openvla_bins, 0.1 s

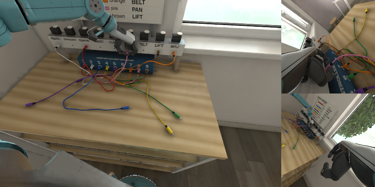R 401 34 215, -15 40 90, -26 -90 35, 10, tips 17 29 106, 18 65 107, 6 44 74. L -61 -187 569, 0 47 88, -100 2 -1, 0, tips 21 -36 106, 22 -56 108, 6 -45 63. Base. Camera 446, 0 -61 -79

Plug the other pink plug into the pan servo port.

128 128 128 128 128 128 29 128 128 128 128 128 128 128 128 128 129 128 128 128 128 128 0 128 128 128 128 128 128 128 128 128 128 128 128
